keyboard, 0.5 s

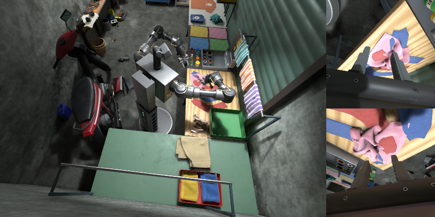R 469 1309 1055, 2 85 52, -74 36 -56, 45. L 291 1335 1310, 38 90 -22, 86 -26 44, 44. Base. Camera 2278, 2 88 48, 100 -2 0

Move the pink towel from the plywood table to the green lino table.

R> a51 f27 w26 k5 e6 j5 x2 L> d56 f60 s29 k3 e12 j7 x3
